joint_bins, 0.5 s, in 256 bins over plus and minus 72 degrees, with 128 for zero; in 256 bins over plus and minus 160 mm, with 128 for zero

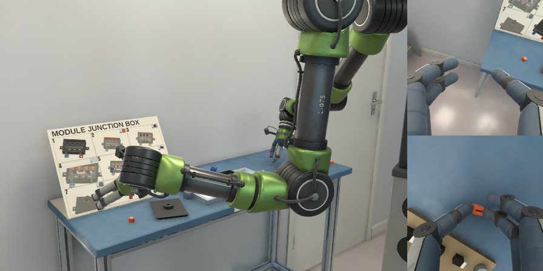R joints 43 38 43 20 -102 11, 558 -579 903, 34 -7 -94, 48 -84 24, 15, tips 0 -12 145, 12 23 147, -12 17 148. L joints 47 -4 110 66 -101 38, 500 403 1054, 82 -2 -58, -3 -100 0, 45, tips 0 32 146, 12 -31 147, -12 -31 147. Torso joints 755. Base. Camera -227 1016 1434, 58 -78 -24, -80 -59 0

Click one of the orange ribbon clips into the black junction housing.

128 130 121 128 133 126 27 128 128 128 128 128 128 128 128 128 128 128 128 128 128 128 93 128 128 128 128 128 128 128 128 128 128 128 128 128
